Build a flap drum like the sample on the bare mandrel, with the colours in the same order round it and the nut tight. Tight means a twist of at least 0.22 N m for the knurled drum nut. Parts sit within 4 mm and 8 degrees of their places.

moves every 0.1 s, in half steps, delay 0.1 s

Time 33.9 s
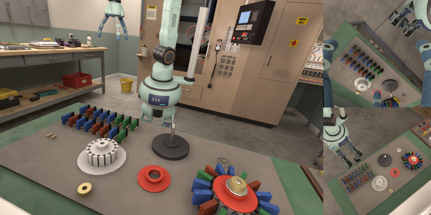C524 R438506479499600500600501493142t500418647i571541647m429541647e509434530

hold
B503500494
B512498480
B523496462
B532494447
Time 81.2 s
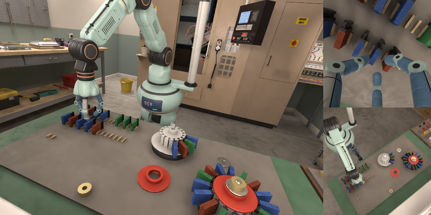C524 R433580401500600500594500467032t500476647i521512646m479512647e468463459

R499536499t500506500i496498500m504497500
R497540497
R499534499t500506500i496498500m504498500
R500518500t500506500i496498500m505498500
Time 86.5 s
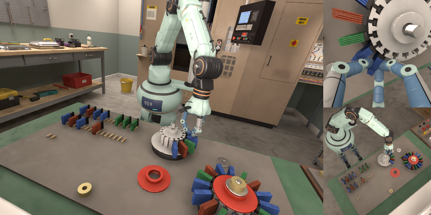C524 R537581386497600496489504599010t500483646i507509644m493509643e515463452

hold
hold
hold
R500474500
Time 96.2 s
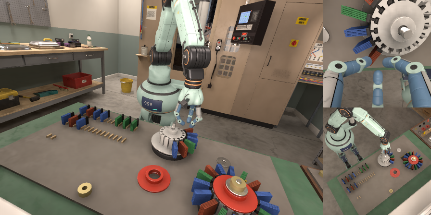C524 R532573394507600502437503578024t500479646i517512646m484511645e508456458

R450482514499402501500t500498500
R450496517500400500500t500499500
R449504515500400500500
R449508515499398501500
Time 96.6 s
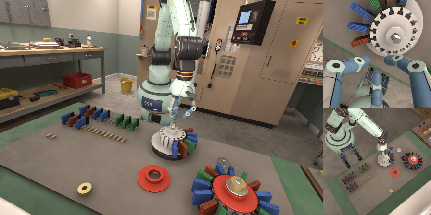C524 R522568398503600505402502519031t500476646i520512646m480512647e504453462

R450512517497400500500
R450514517499400499500
R451514516499400499500
R451514516499400499500
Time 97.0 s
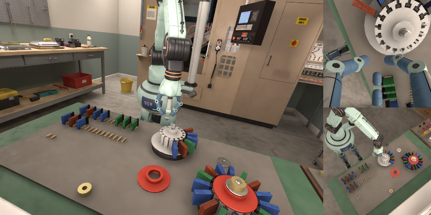C524 R511571401499600504416502446031t500476646i520512646m480512647e501451463

R450514517499400499500
R449514515499398499500
R449514515499398499500
R450514517499400499500
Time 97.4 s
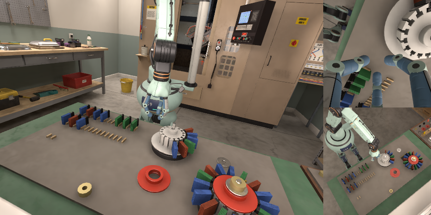C524 R498574405498600502485501401031t500476646i520512646m480512647e496450466

R450514517499398499500
R449516515499398499500
R450514514501402499500
R451514516501404499500
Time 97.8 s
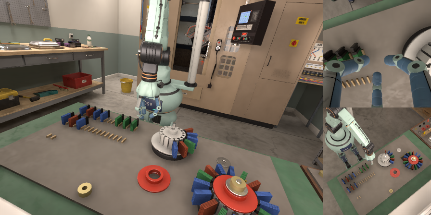C524 R487577408499600500557500418031t500476646i520512646m480512647e491450466

R456512514501410499500
R467510512500432500500
R481506507500460500500
R491502503500480500500
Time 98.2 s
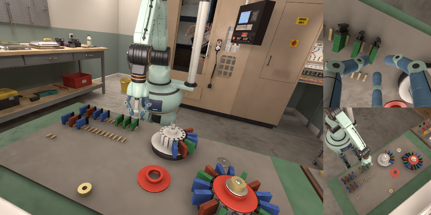C524 R479580411500600500591500459031t500476646i520512646m480512647e488450466

hold
hold
hold
R501520499
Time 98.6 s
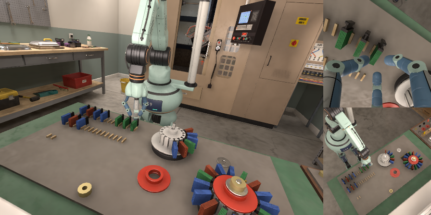C524 R478580411500600500594500467031t500476646i520512646m480512647e488451466

R501538499t500505500i496498500m505497500
R500542497
R500532497500502500500t500505500i496498500
R501518499t500505500i496498500m505497500
